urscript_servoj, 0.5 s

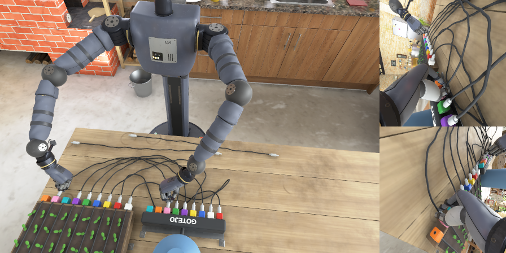R joints 72 42 -98 49 120 -43 -118, 678 -367 44, 53 -25 -81, -7 94 -34, 0, tips 24 40 125, 22 56 127, 6 45 63, -10 43 56, -22 42 51. L joints 90 21 -140 69 35 12 22, 656 110 46, 52 2 -85, -4 100 -1, 0, tips 20 -37 124, 20 -53 126, 6 -45 62, -10 -42 56, -22 -42 51. Torso joints 751. Base. Camera 971 242 990, -61 -8 -79, -15 99 1
servoj([1.2555, 0.7297, -1.7147, 0.8637, 2.0867, -0.7423, -2.0535]) # right
rq_move(255) # right
set_thumb([0.024, 0.040, 0.125]) # right
set_index([0.022, 0.056, 0.127]) # right
set_middle([0.006, 0.045, 0.063]) # right
set_ring([-0.010, 0.043, 0.056]) # right
set_little([-0.022, 0.042, 0.051]) # right
servoj([1.5674, 0.3732, -2.4495, 1.2072, 0.6087, 0.2011, 0.3905]) # left
rq_move(255) # left
set_thumb([0.020, -0.037, 0.124]) # left
set_index([0.020, -0.053, 0.126]) # left
set_middle([0.006, -0.045, 0.062]) # left
set_ring([-0.010, -0.042, 0.056]) # left
set_little([-0.022, -0.042, 0.051]) # left
set_torso([0.751])
set_base([0.000, 0.000, 0.0000])

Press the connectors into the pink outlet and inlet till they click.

servoj([1.2839, 0.7732, -1.7756, 0.9442, 2.1165, -0.6793, -2.0441]) # right
set_thumb([0.016, 0.054, 0.119]) # right
set_index([0.020, 0.037, 0.120]) # right
set_middle([0.006, 0.045, 0.062]) # right
set_ring([-0.010, 0.044, 0.056]) # right
set_little([-0.021, 0.041, 0.051]) # right
servoj([1.5562, 0.4022, -2.3956, 1.2587, 0.5569, 0.1383, 0.3960]) # left
set_thumb([0.016, -0.047, 0.121]) # left
set_index([0.018, -0.041, 0.122]) # left
set_base([0.001, 0.000, 0.0030])
